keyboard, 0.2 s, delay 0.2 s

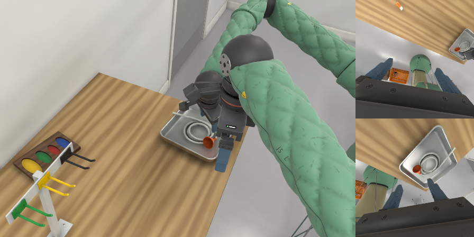R 179 854 875, 15 95 26, -48 -15 86, 64. L 143 543 490, 0 100 0, 23 0 97, 110. Camera 1057, 6 70 72, 100 -8 0

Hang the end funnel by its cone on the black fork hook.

R> d6 f34 w10 i2 q4 l1
